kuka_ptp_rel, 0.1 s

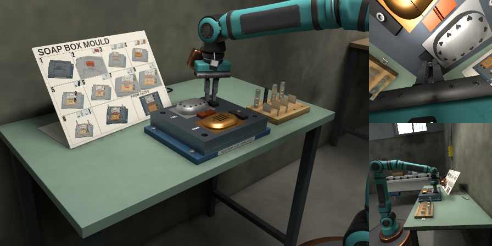R joints -5 -1 107 0 74 40, 632 54 909, 0 0 -100, 57 82 0, 12. Camera -72 929 1332, 62 -66 -42, -72 -69 3

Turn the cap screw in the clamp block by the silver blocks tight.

PTP_REL {A1 -0.03, A2 0.18, A3 -0.18, A4 -0.07, A5 0.44, A6 12.00}
GRIP(0.0)
